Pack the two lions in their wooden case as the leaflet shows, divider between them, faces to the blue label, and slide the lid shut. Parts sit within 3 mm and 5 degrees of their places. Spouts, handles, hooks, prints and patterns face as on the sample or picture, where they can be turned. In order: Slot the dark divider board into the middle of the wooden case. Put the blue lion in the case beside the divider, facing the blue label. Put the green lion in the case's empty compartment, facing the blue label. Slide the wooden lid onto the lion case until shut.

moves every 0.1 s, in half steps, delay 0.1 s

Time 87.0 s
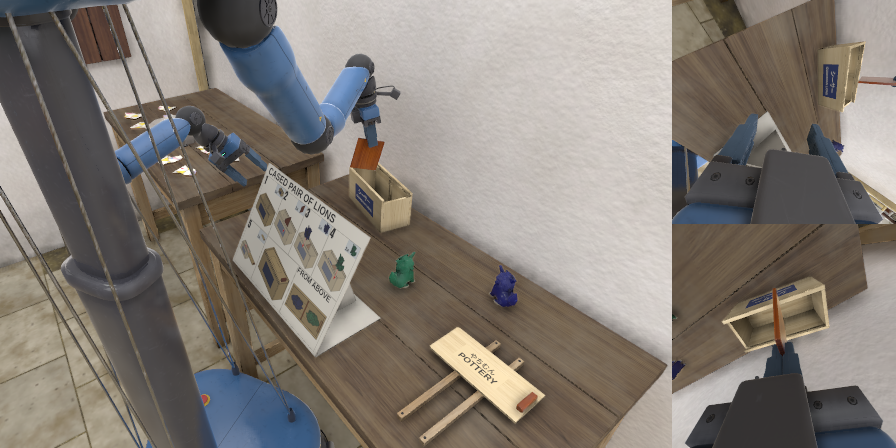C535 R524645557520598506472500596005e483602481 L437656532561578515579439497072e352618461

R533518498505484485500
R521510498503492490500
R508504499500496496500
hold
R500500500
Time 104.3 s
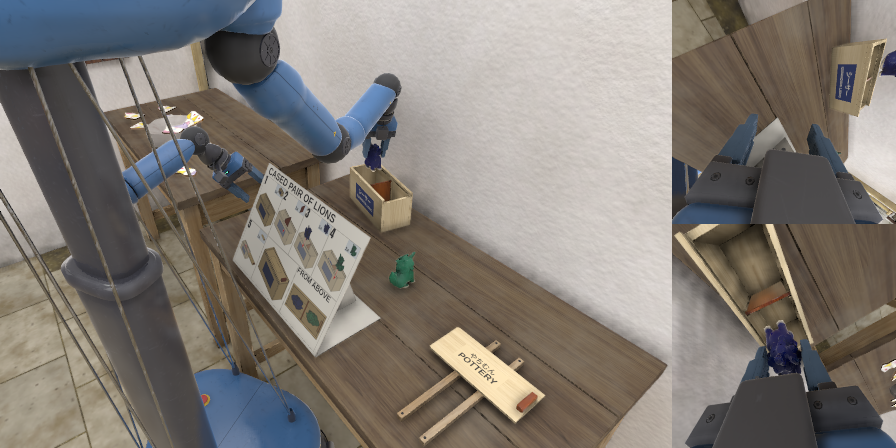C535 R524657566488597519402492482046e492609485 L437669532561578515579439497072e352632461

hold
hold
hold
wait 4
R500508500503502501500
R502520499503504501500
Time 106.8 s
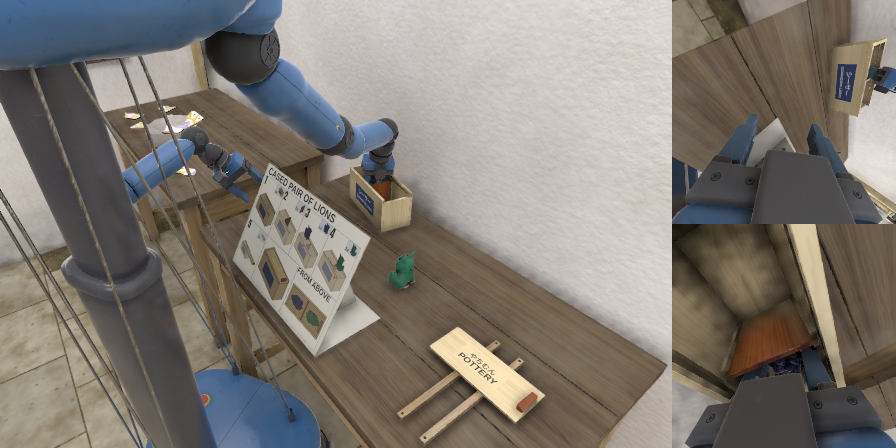C535 R525689566488597520402491484046e494605488 L437669531561578515579439497072e352632461

R499500498
hold
R499498498 L500498500
R500486500 L504490500502502499500
R502470499 L512478502506504500500
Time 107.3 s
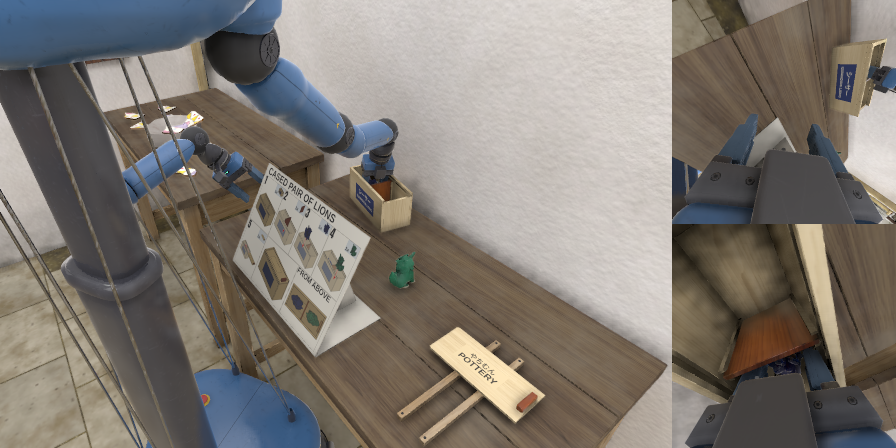C535 R524689566488597520402491483050e494605488 L437669532561578515579439497072e352632461

R502446499 L525458503511506500500
R501424502500498500490 L536440505516508498500
R494412507503492501500 L546424508521510498500
R485412510506484504500 L550416508523510499500
R465420516510476509500 L552412505523510497500
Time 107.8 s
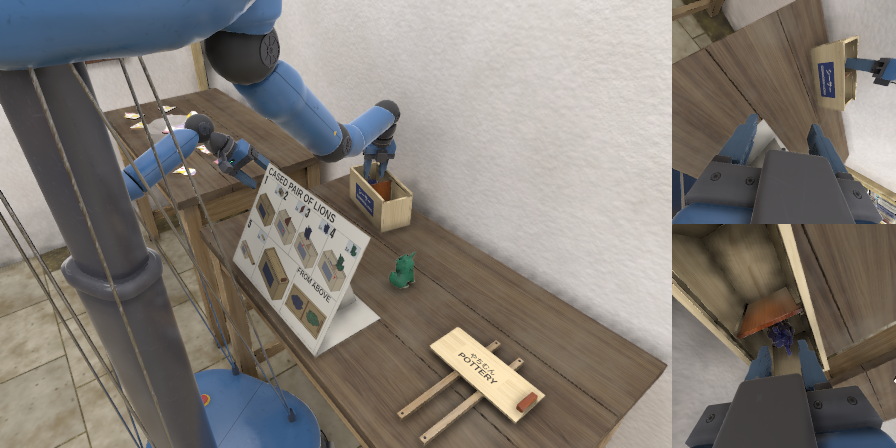C535 R524670567487597522403491479040e492609485 L446654533563575521578440482072e356634468

R451430522513468510500 L552412505525512497500
R441438525513466510500 L552412505525510497500
R438440527515468511500 L551414504525510497500
R436442528515468511500 L546420503523508497500
R437442525515468511500 L539432502519508499500
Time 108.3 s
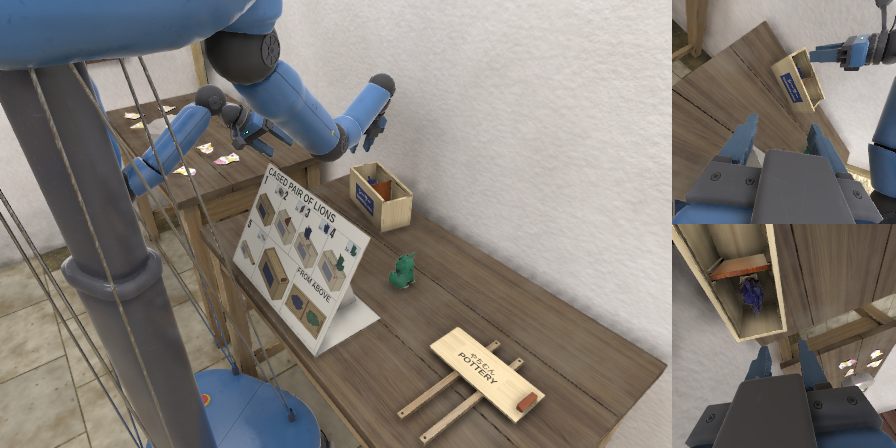C535 R511654573473592527412487454040e491609486 L459632534566568531574444463072e365634476

R440446522514470509500 L528450500513506499500
R446452517512472508500 L517470500508502499500
R459464512509480507500 L506486500
R475478508506488504500
R488490503 L500500500
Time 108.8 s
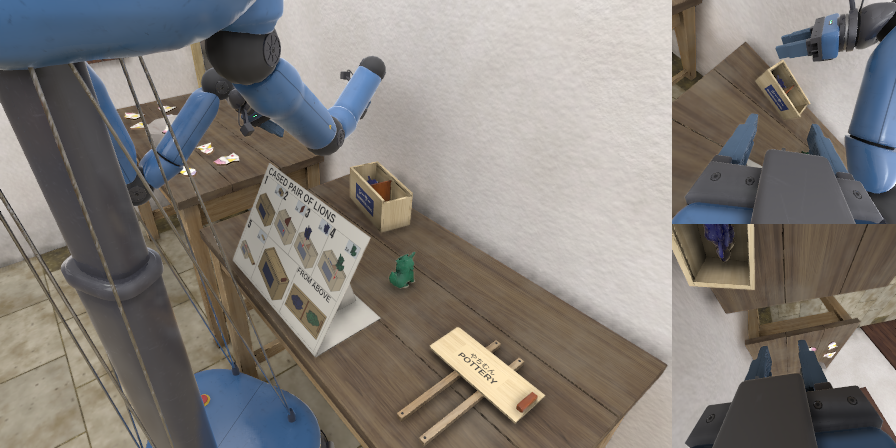C535 R496640578458586528428488431040e489606490 L466621534568564536572448454072e373634481

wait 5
R500500500
hold
hold
B500500499
B499499490
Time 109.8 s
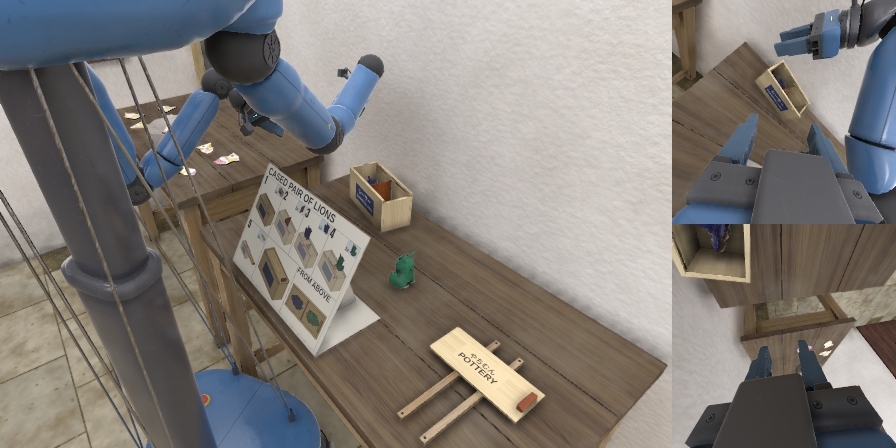C535 R495639579457586528430488430040e488606490 L466621534568564535572448454072e373634481

B498497474
B498494457
B497493445
B496492439
B496492439
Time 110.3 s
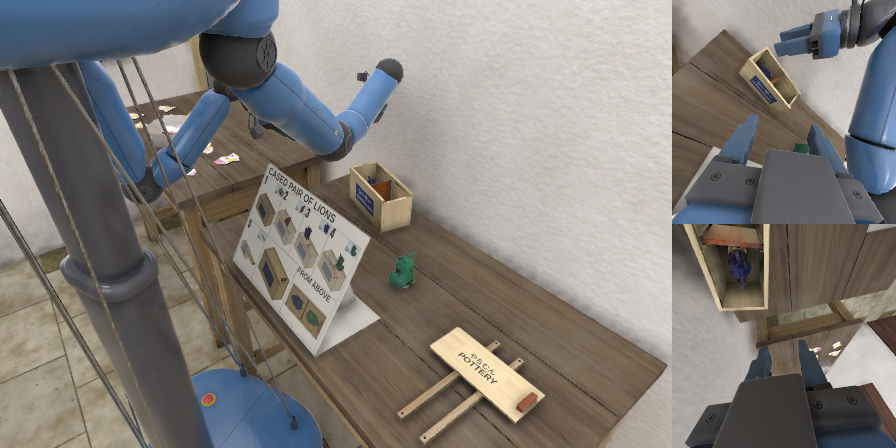C535 R512639565461586533422488438040e496606478 L478621525572564527566448446072e380634483

B497493446
B498495460
B499498477
R496500505 B500499489
B502498484
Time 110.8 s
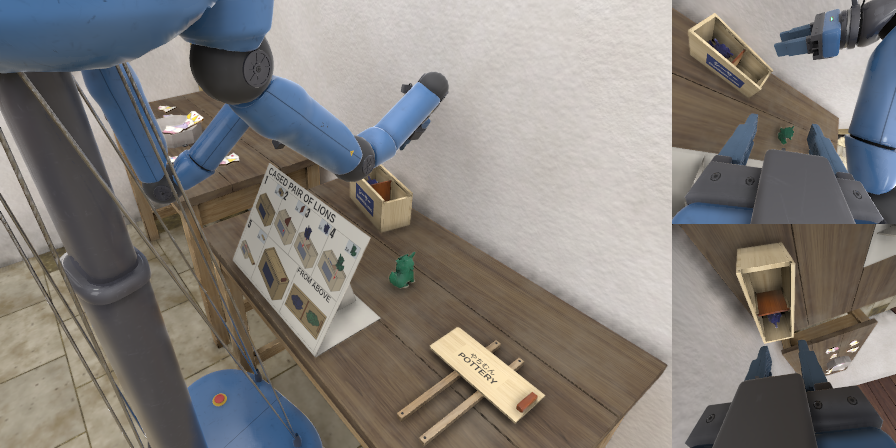C535 R536639541467586540413488453040e504606459 L496621507575564514556448435072e391634483

B505495468
B508492451
B509490441
B508490438
B507491441
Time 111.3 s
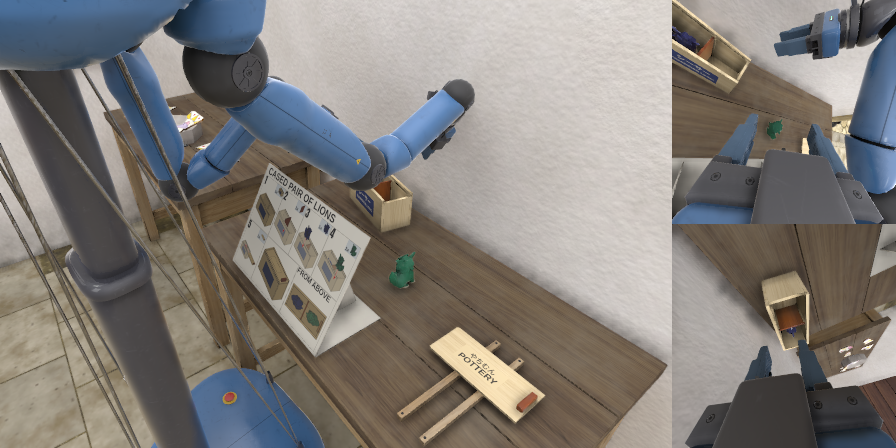C535 R554639523473586544407489466040e512606445 L509621495577564503546448428072e403634485

B506492450
B505495466
B502498484
hold
hold
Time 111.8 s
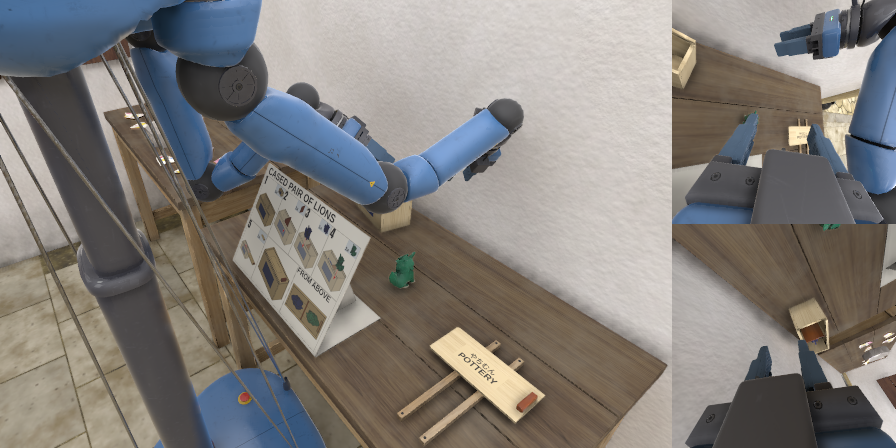C535 R572639497480586548403488481040e517606428 L524621477576564492535448422072e417634485

hold
hold
hold
hold
hold
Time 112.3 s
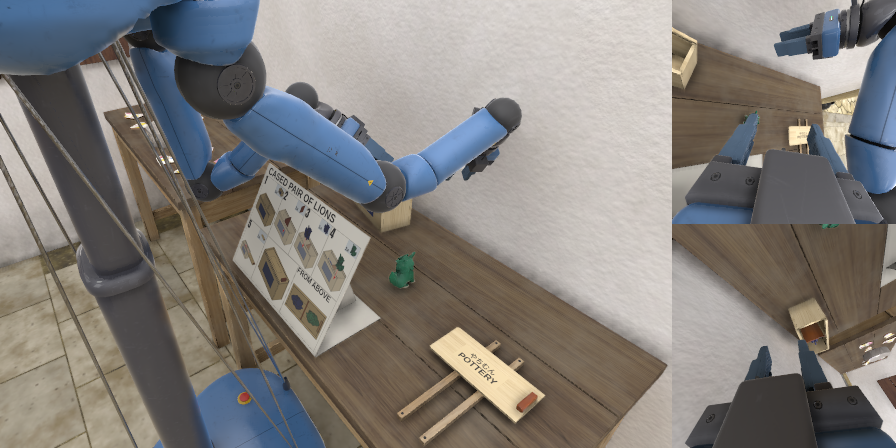C535 R572639498480586548403488481040e517606428 L523621477576564492535448422072e416634485

hold
hold
R508502491499498497500 L504504498501500503500
R519508479502494494500 L510508492502502508500
R533514459502488487500 L519516486503504517500
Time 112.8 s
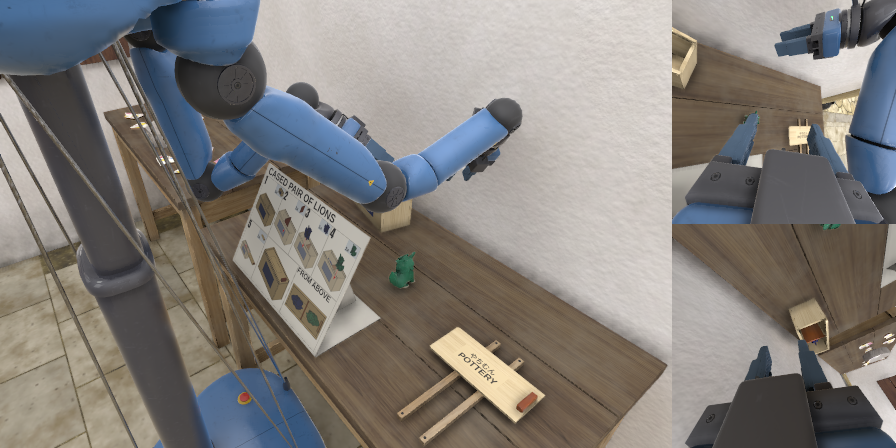C535 R572640497481586547403489480040e517606428 L523621477576565492535449422072e417633485

R541520441502484480500 L527524482506506523500
R537522428503482475500 L532530478507508529500
R526524420503482471500 L533532477507508532500
R515520418503482468500 L533530477506508533500
R508518418503484468500 L529530479506508533500
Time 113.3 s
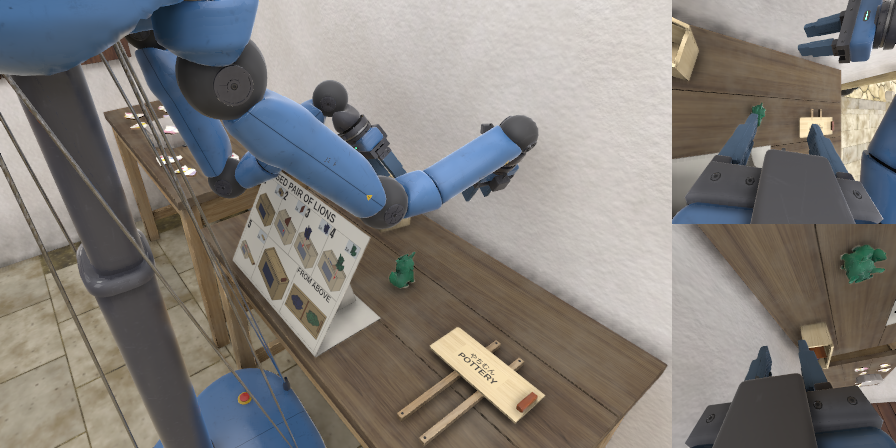C535 R582645481491588547406509466040e516611420 L531628473559580491541461417072e433630483

R501518421503484468500 L528532480506508533500
R497518423500482468500 L527536482506508533500
R494516428500484468500 L523542487506508533500
R490516430498484467500 L521550490505508532500
R487514430498484467500 L518564495502510533500
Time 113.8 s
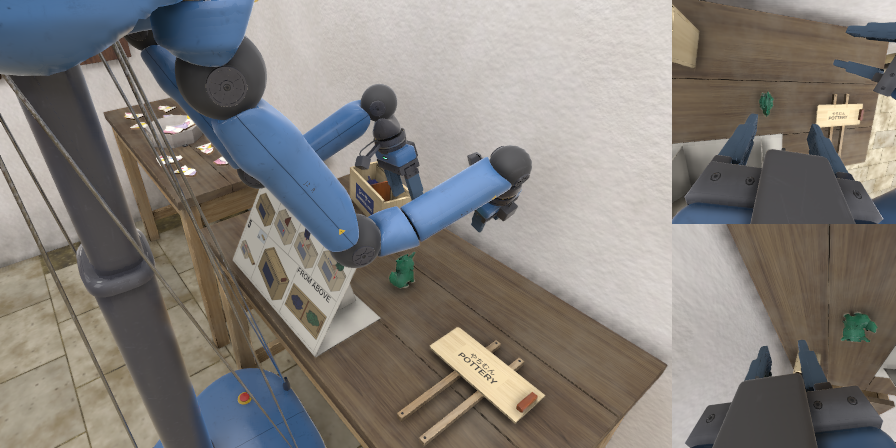C535 R582650459511586549420537452040e503623407 L539638467529595493544480412072e452621480

R485512434498484467500 L513578502500512532500
R486512439499486470500 L505588506498512530500
R487510448498488474500 L500594507497510529500
R490506462498492482500 L496590509496510527500
R494504477498496489500 L493578510497508522500
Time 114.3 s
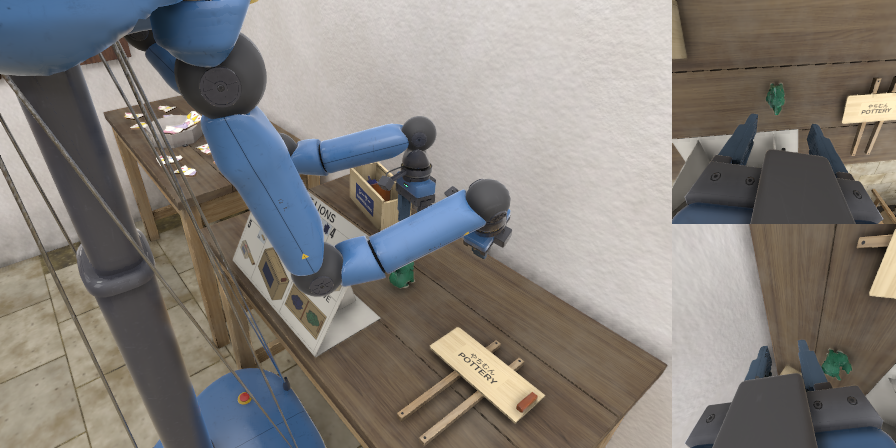C535 R578653441530581551443558441040e485631397 L542663468496600491538494408072e466611480

R497502491499498494500 L494554508498506513500
L495534504498504506500
L496514502
L497502501500500500500
hold
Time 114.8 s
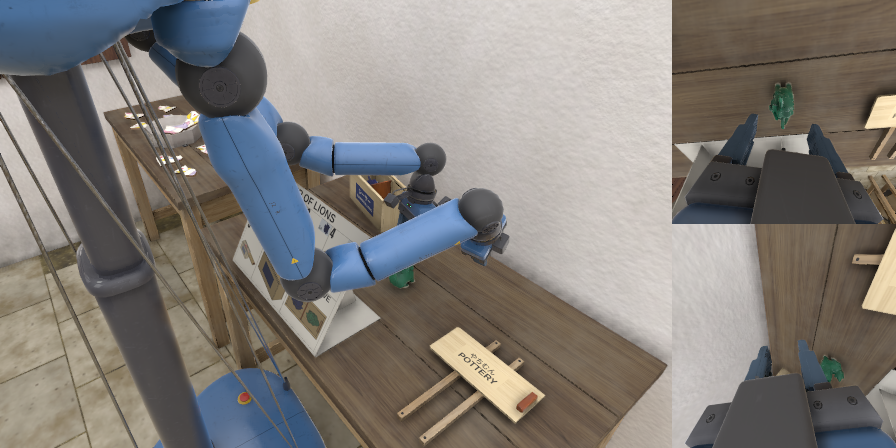C535 R578654439532580551446559440040e484631397 L541674469486598490534495406072e469607481

R500498500
L500500500
hold
hold
hold
L497512501
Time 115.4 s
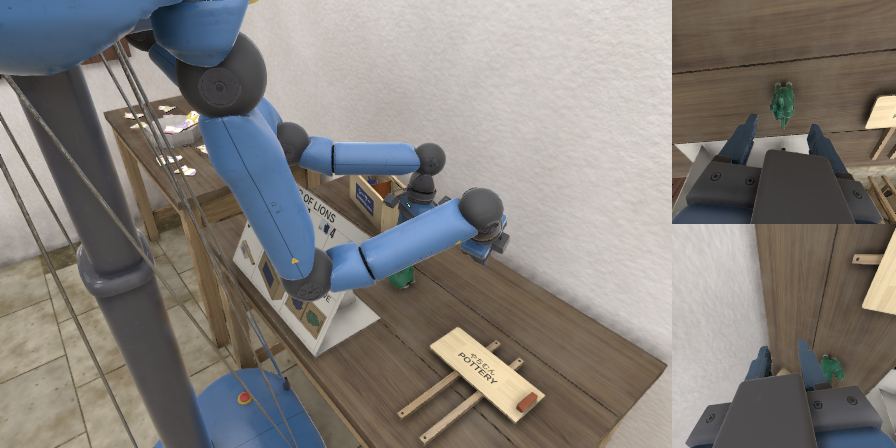C535 R578654439532580551446559440040e484631397 L541674469486599490534495406072e469607481

L496528499
L496550499499502502500
L498562499
L500554500
L500534500
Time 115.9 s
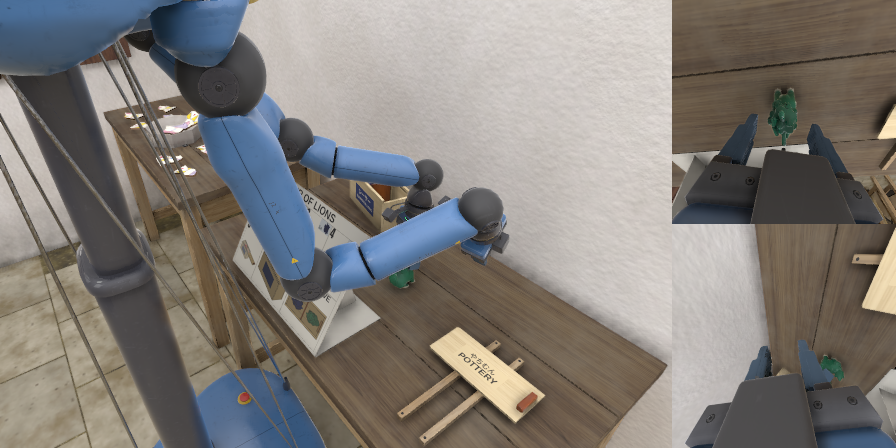C535 R577654439532580551446559440040e484631397 L540685469485598490534495406072e472605481

L500516500
hold
hold
L499500502500500500460
L499500502500500500460
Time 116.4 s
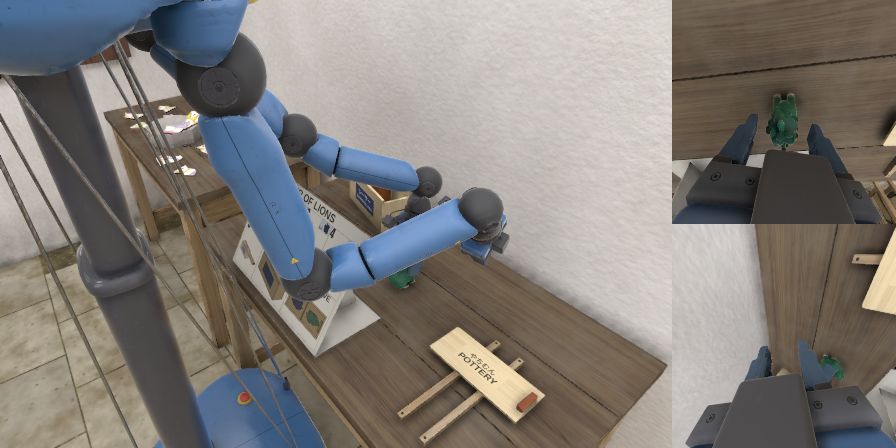C535 R577654439532580551446559440040e484631397 L540689469485598490534495406072e474603481

L500498500500500500460
hold
hold
L500500500500500500460
L500500500500500500460
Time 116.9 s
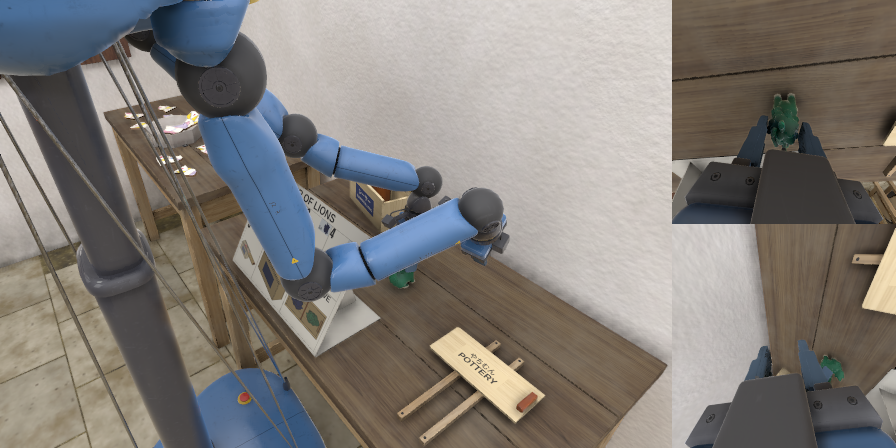C535 R578654439532580551446559440040e484631397 L540688469485598490534495406045e474603481

L500500500500500500490
L500500500500500500490
L500500500501500498490
hold
hold
L500500500500500500500
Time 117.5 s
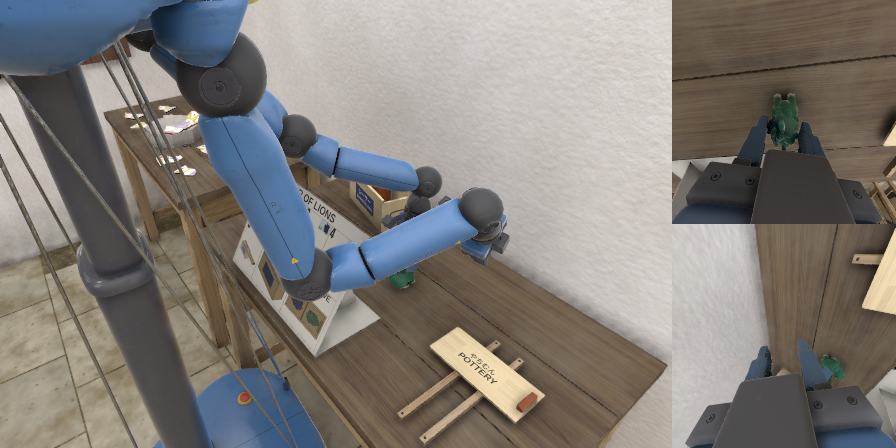C535 R578654439532580551446559440040e484631397 L540688469485598490534495406044e473603481

hold
hold
R500504493497498498500 L500488500
R501508484495492497500 L499474502500498500500
R502512472493486493500 L500460507500490500500
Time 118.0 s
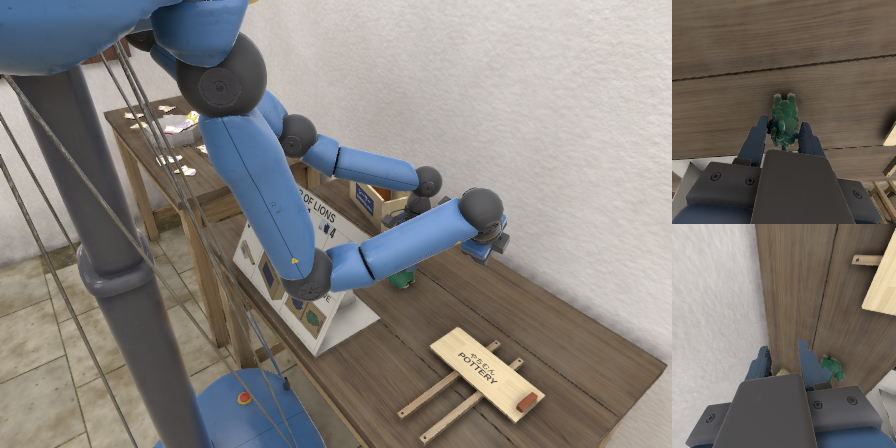C535 R578654438532580550447559439040e484631397 L540688469485598490534495406044e473604481

R506518460488480489500 L501450516500480500500
R505524450485474487500 L503450531499470502500
R507524444483472486500 L502454547501464503500
R507526444480472486500 L502454557501464503500
R507528444480472486500 L502454564500464500500
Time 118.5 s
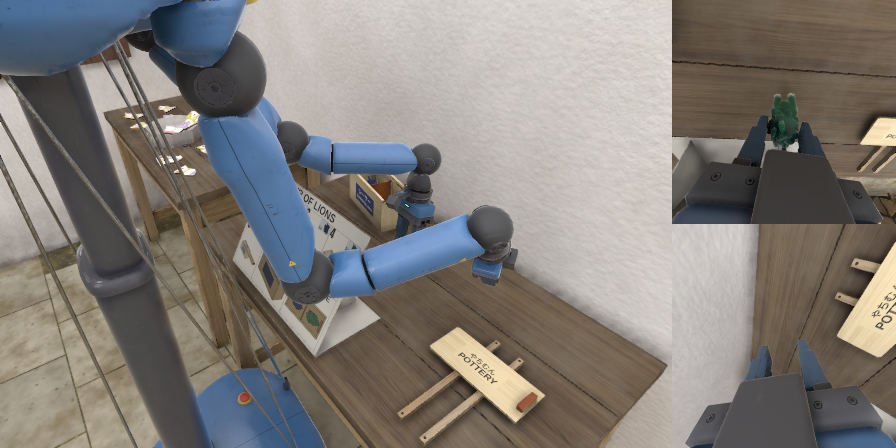C535 R579660425530583546469555422040e484631394 L540675478487598487556496417044e468609486

R507528444483472486500 L500456568500462500500
R506526441483472486500 L498456569500462500500
R506524441481472485500 L498454569500464500500
R506524441481472485500 L496454573500464500500
R507524444482472488500 L495456574500464500500
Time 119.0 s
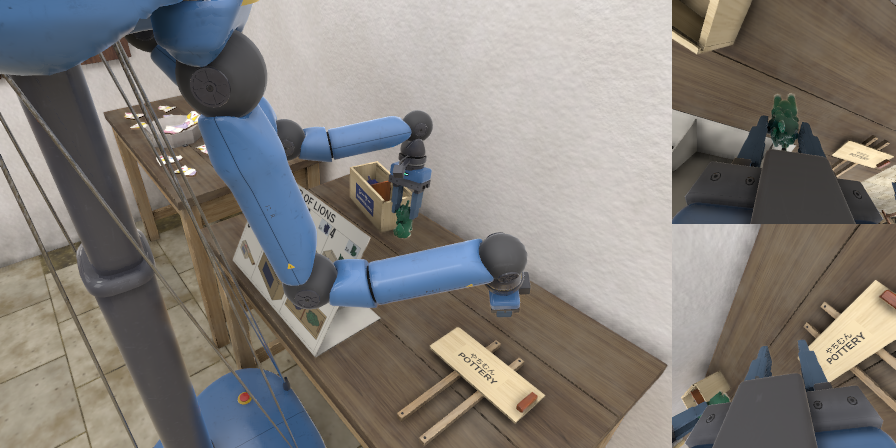C535 R581667411530586541496544410040e485631392 L540664495493598483579496439044e466611494

R507524444482472488500 L495460574500462500500
R507524444483472486500 L494462576500462500500
R505524443483472486500 L493466578500464500500
R506524441481472485500 L490472578500464500500
R506524441480472486500 L486480580500464500500
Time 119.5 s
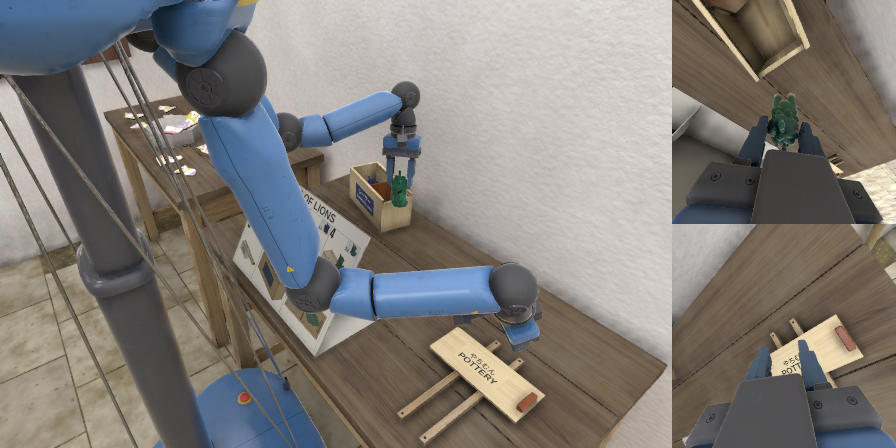C535 R583674395531588535526527407040e487631389 L539653516499598481595495471044e464610504

R505524443482472488500 L485488582500464500500
R505522443482472488500 L485498582500464500500
R506520449483474486500 L484510576502466501500
R505518455486476488500 L483516566502470501500
R504514466488484492500 L487514547501478498500
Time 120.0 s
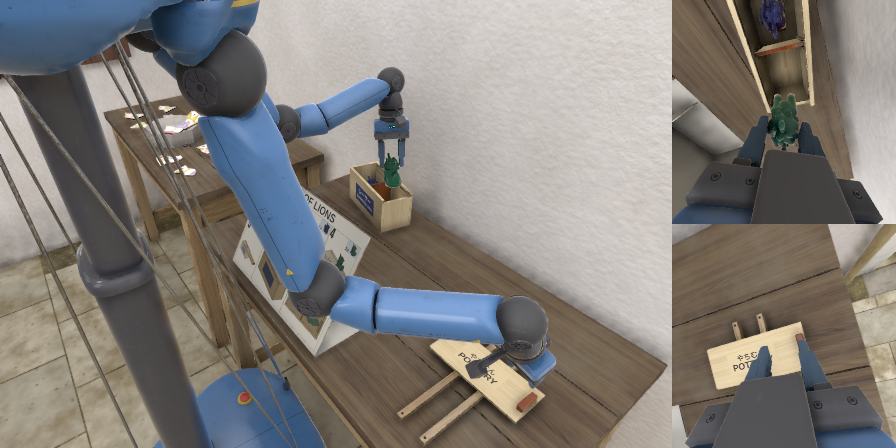C535 R585681380534590528552507415040e488630386 L535652538505598482600496505044e462609513

R502506480493490495500 L492508529501486498500
R500502490497496498500 L495504514
L499498504500498500500
hold
hold
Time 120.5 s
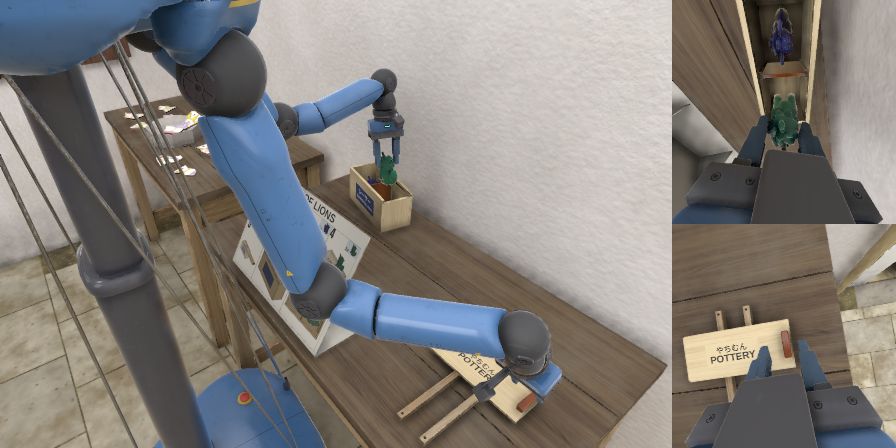C535 R586683375535590526560500420040e489629384 L533655546507598483598496517044e460609516

L498498499
hold
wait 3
L500508500
L500520500
L500540500500502500500
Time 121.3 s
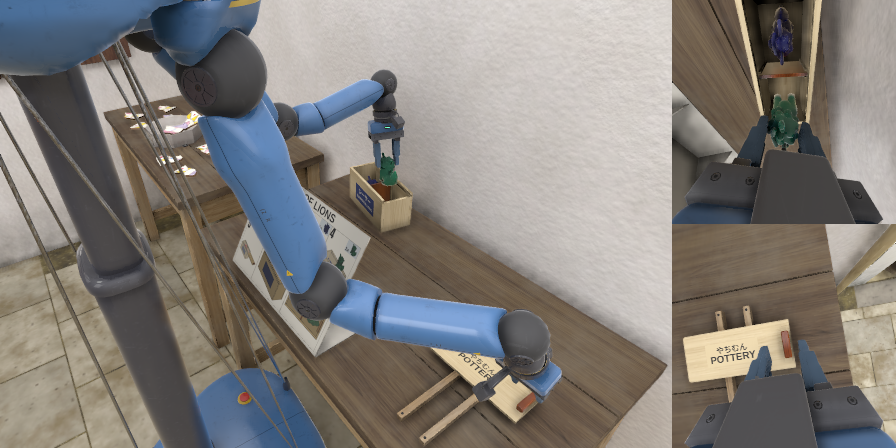C535 R586683375535590526560500420040e489630384 L533657546507598483599496517044e460609516

L500556500
L500566500
L500570500
L500570500
L500566500
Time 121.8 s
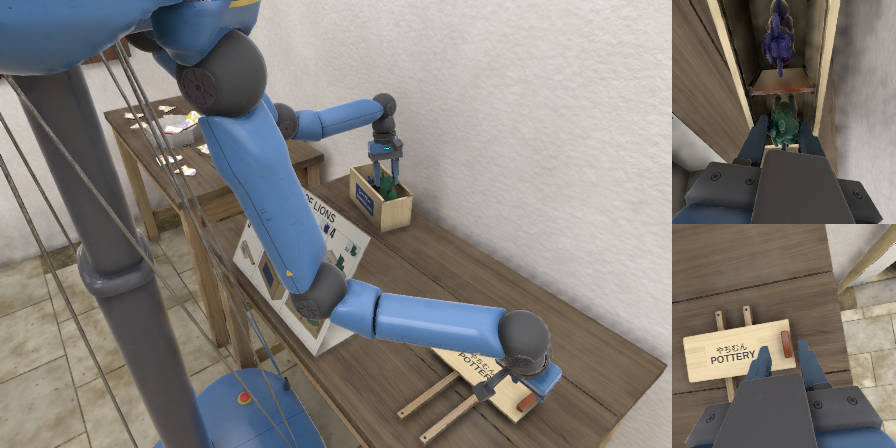C535 R586683375535590526560500420040e489630384 L534674546507598483599496516044e460609516

L500552500
L500536500
L500522500
L497512501
L497504501
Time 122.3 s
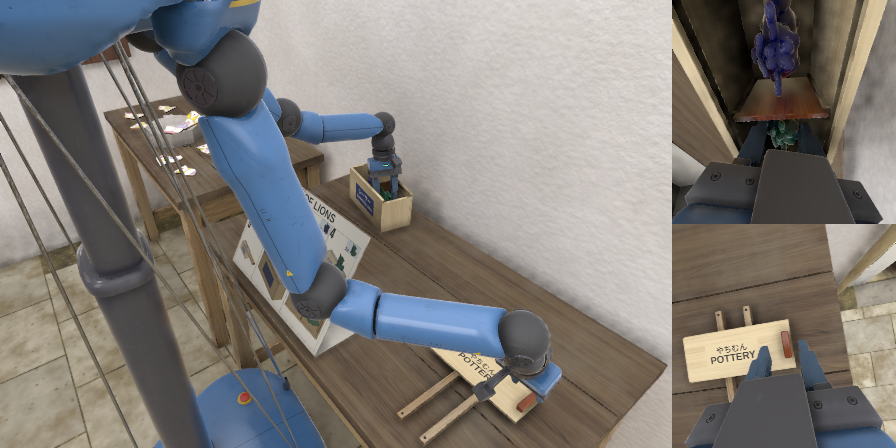C535 R586683375535590526560500420040e489630384 L534686546507598483599496516044e462606517

hold
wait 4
L501496498
hold
hold
hold
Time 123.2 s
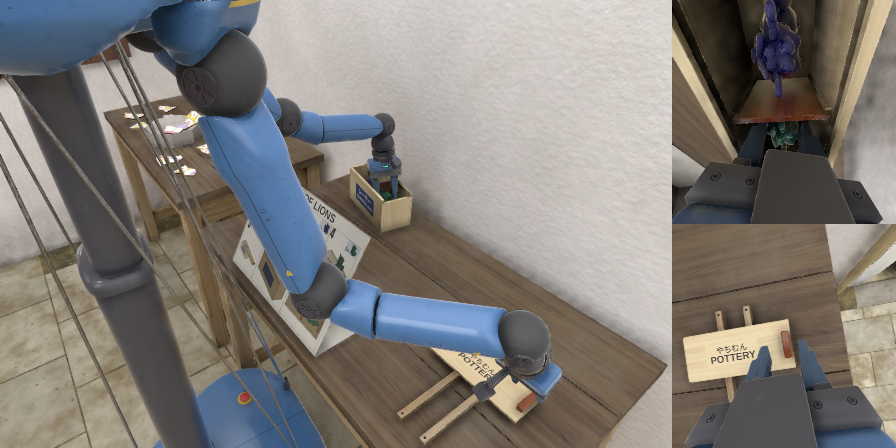C535 R586683375535590526560500420040e489630384 L534686545507598483599496516044e462606517

L500500500
L500504500501500498510
L500502500501500498504
hold
hold
R500502500 L499498502
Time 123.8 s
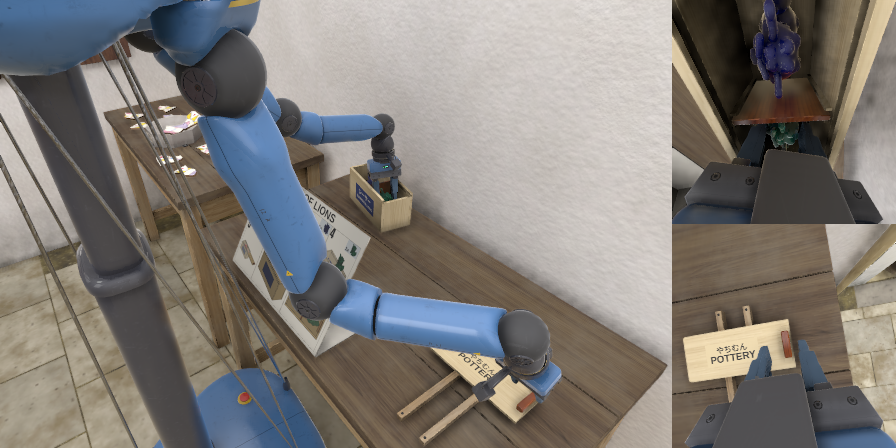C535 R586683375535590526560500420040e489629384 L534687545508598484599495516052e462606517

R502508501 L497486501
R505516503 L498470499
R510532507 L498444499
R514544507 L496422502500500500466
R513542506 L489412516500500493500
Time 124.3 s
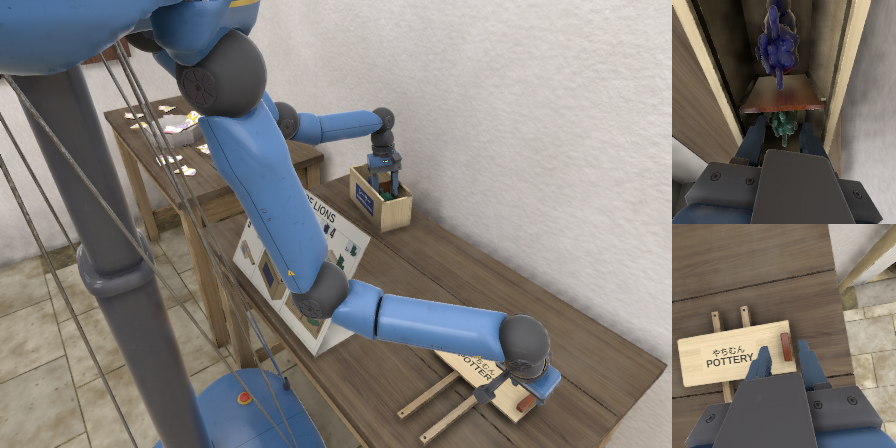C535 R587687376535590526560500420040e490629384 L533680546508598484599495516048e460609516

R507534505 L479418537501498484500
R501524503 L464446563501496477500
R499512502500500500460 L449474581502496472500
R499504502 L440492587503494471500
L435502587504494469500
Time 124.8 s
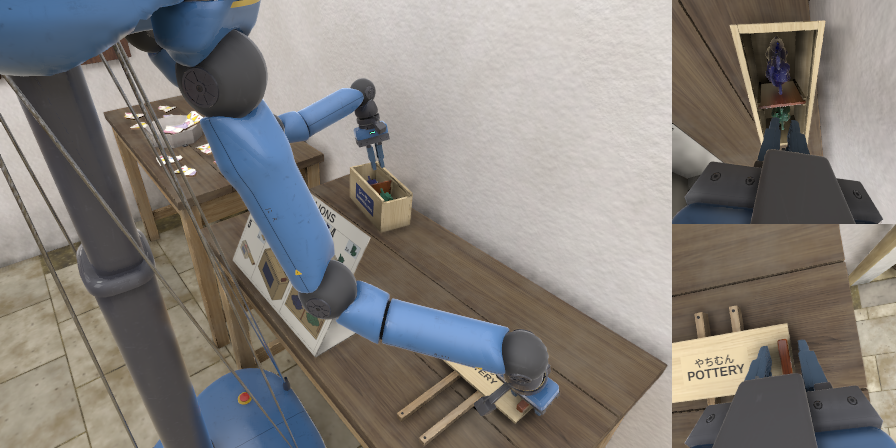C535 R589696377535590527560500420040e493628384 L524662561527595487595475518014e445618519

L431508579507492468500
L426510573512492469500
L427514564513490470500
L435516552511490474500
L452512538508494481500
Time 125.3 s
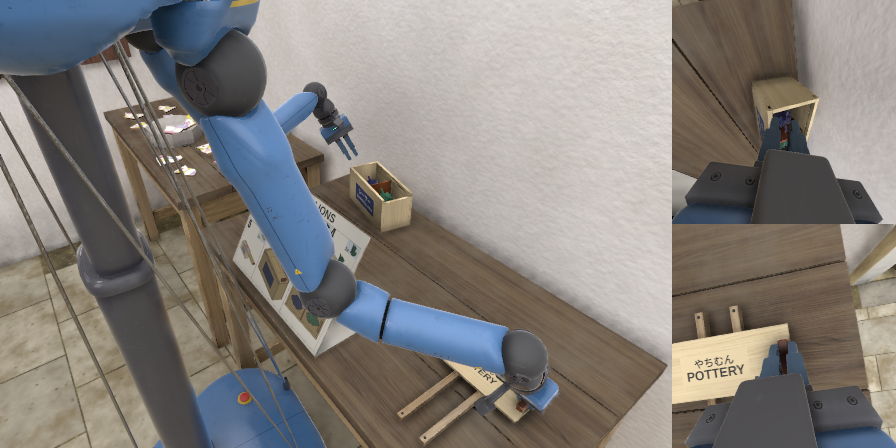C535 R589696377535590527560500420013e493628384 L507665579552585496584450522014e429625518

L471508524506496487500
L488506511
hold
hold
hold
